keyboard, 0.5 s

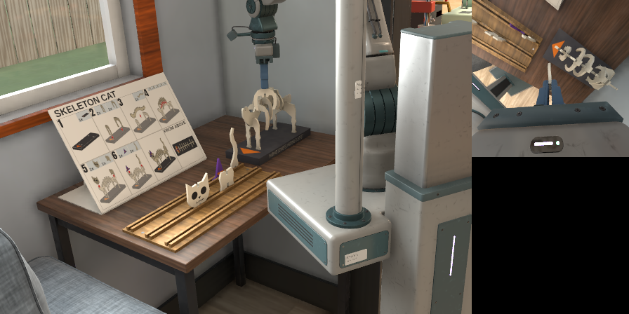R 54 427 1539, -1 100 0, 0 0 100, 5. Base. Camera 1430, -3 39 92, 100 7 0

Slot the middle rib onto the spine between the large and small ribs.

> d4 r32 w68 e20 x5
